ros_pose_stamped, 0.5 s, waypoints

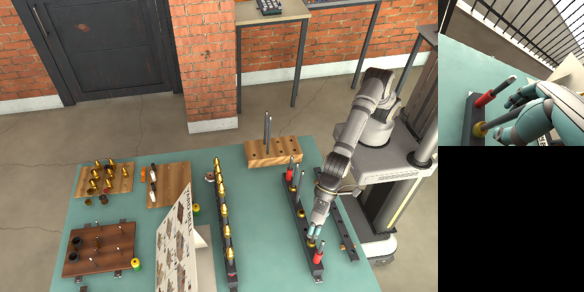R 445 423 143, 0 1 -100, 64 77 1, 31, tips 13 17 105, 20 61 105, 5 61 105. Base. Camera 755 892 1070, -5 -68 -73, -99 12 -5
pose: {position: {x: 0.4454, y: 0.4227, z: 0.1429}, orientation: {x: -0.342, y: -0.940, z: -0.005, w: 0.002}}
gripper: {position: 0.0315}
thumb: {thumb_x: 0.0128, thumb_y: 0.0173, thumb_z: 0.1046}
index: {index_x: 0.0199, index_y: 0.0614, index_z: 0.1049}
middle: {middle_x: 0.0054, middle_y: 0.0613, middle_z: 0.1055}
base: {forward: 0.0000, left: 0.0000, turn_left: 0.000}

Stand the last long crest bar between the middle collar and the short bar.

pose: {position: {x: 0.4460, y: 0.4164, z: 0.2313}, orientation: {x: -0.346, y: -0.938, z: -0.005, w: 0.001}}
gripper: {position: 0.0311}
thumb: {thumb_x: 0.0129, thumb_y: 0.0172, thumb_z: 0.1047}
index: {index_x: 0.0200, index_y: 0.0614, index_z: 0.1054}
middle: {middle_x: 0.0055, middle_y: 0.0614, middle_z: 0.1050}
base: {forward: 0.0001, left: 0.0001, turn_left: 0.000}
